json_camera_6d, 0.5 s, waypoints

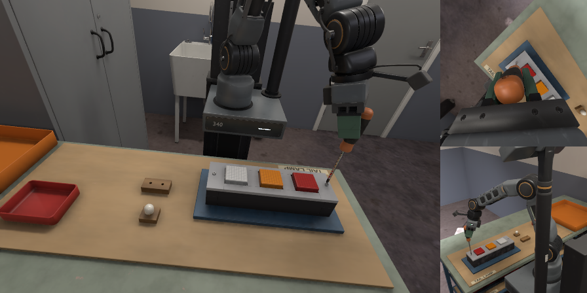R 274 -38 465, 22 89 40, -55 45 -70, 32. Base. Camera 461, 8 -81 -58
{"arm": {"position": [0.274, -0.038, 0.465], "rotation": [0.804, 0.067, -0.591, -0.554, 0.448, -0.702], "gripper": 0.032}, "base": [0.000, 0.000, 0.000]}

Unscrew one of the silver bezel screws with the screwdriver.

{"arm": {"position": [0.280, -0.039, 0.466], "rotation": [0.131, 0.252, -0.959, -0.991, 0.000, -0.136], "gripper": 0.001}, "base": [0.000, 0.000, 0.000]}
